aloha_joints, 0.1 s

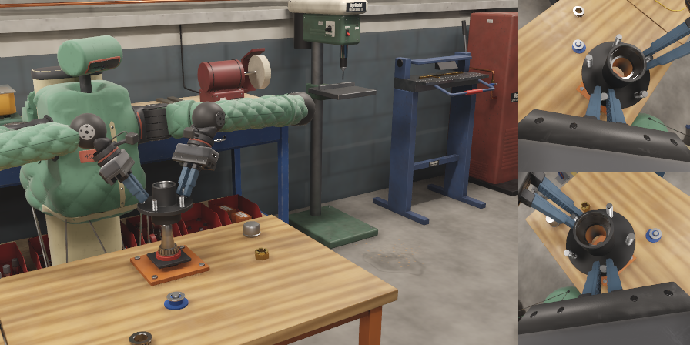R joints 97 52 -82 120 -89 66 15, 722 -109 1017, 34 46 -82, 81 -58 1, 11. L joints 100 40 -86 111 -84 61 6, 752 -6 1016, 24 -53 -81, -92 -40 -1, 11. Torso joints 500. Base. Camera 2041 -668 1515, -78 55 -30, 58 82 -2
[1.742, 0.703, -1.501, 1.940, -1.460, 1.066, 0.101, 0.10, 1.700, 0.913, -1.424, 2.090, -1.552, 1.150, 0.269, 0.10, 0.500, 0.000, 0.000, 0.000]

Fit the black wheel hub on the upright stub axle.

[1.703, 0.711, -1.530, 1.961, -1.518, 1.027, 0.110, 0.00, 1.654, 0.925, -1.455, 2.116, -1.619, 1.105, 0.275, 0.00, 0.502, 0.000, 0.000, 0.000]
